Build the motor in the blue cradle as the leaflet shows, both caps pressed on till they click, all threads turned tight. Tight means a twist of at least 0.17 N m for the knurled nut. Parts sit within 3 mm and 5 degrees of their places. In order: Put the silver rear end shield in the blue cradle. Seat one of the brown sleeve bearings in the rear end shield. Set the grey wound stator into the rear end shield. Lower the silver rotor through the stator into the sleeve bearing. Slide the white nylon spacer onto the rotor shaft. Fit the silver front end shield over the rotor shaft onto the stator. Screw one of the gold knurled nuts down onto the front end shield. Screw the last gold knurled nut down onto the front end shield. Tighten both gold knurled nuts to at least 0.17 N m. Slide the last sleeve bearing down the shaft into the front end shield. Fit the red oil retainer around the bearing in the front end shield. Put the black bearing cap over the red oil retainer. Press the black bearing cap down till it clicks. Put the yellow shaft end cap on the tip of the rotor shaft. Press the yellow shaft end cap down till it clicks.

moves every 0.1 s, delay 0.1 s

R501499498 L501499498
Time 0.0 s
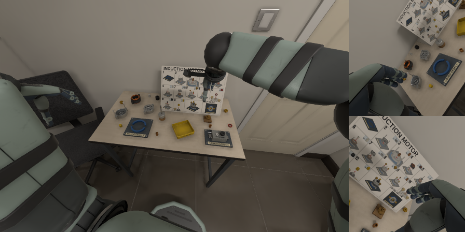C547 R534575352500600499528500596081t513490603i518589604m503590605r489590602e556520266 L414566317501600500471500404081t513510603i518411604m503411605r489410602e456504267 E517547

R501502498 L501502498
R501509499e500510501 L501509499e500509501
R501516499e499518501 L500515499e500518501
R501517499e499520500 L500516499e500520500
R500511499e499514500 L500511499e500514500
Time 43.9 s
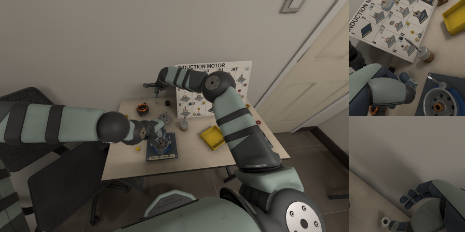C551 R472621391474597498489500599032t513517604i520562605m505561605r492534556e532552317 L486611314503600505460505408000t525456570i514458605m505463568r491466563e418531271 E484551

Lt494507499i500501500m500501495r500501494
L500502499t497502499i500503499m500500496r500500496
L500516498503500499500t498501499
L500530497506500498500t498501499
L499534496507500498500
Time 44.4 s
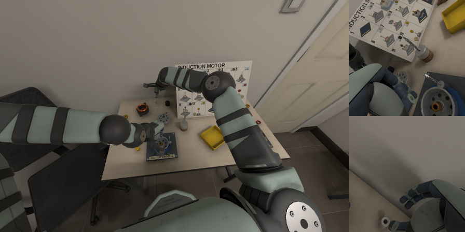C550 R472621391474597498489500599032t513517604i520562605m505561605r492534556e532552317 L486617313504600508460509409000t518463568i514460605m505463563r492466556e418535275 E484551

L499529497506500498500
L499516497
L500505498
hold
hold
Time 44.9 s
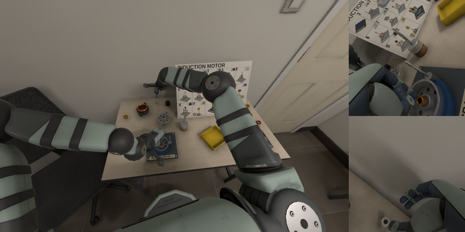C550 R472621391474597498489500599032t513517604i520562605m505561605r492534556e532552317 L486625313506599514461515409000t517463568i514460605m505463563r492466556e418540278 E484551

L499502499
L498506499
L498508499
L499508499e496511504
Le497510503
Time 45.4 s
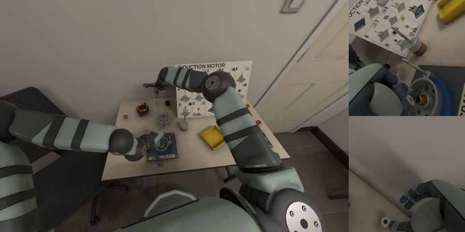C550 R472621391474597498489500599032t513517604i520562605m505561605r492534556e532552317 L485627314507599514461516409000t517463568i514459605m505463563r492466556e417543279 E484551

L499506498
Li500501500
hold
Li500502499
hold
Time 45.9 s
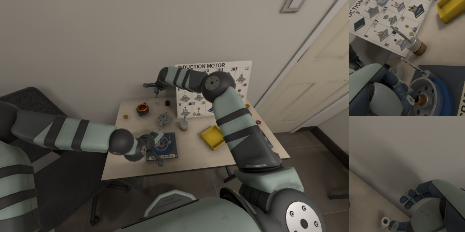C550 R472621391474597498489500599032t513517604i520562605m505561605r492534556e532552317 L485627314507599514461516409000t517463568i514459605m505463563r492466556e416543279 E484551

L500506498i500501500
L500506498499500501500i500501500
L500506497
hold
hold
L499508498498501501500
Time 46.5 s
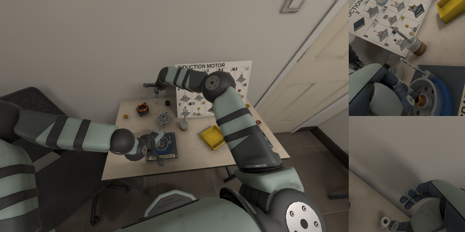C550 R472620391474597498489500599032t513517604i520562605m505561605r492534556e532552317 L486628314506599515461516409000t517463568i514460605m505463563r492466556e417544280 E484551

L500509498
L499509498
hold
Li500499500
hold
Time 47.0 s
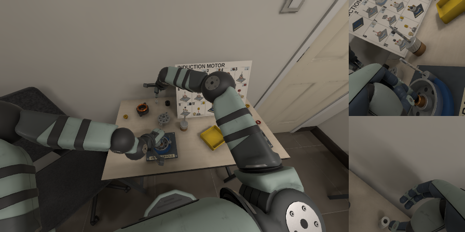C550 R472620391474597498489500599032t513517604i520562605m505561605r492534556e532552317 L486628315506599514460515410000t517463568i515461604m505463563r492466556e417544280 E484551

hold
L499509497
L499511497498500501500
hold
hold
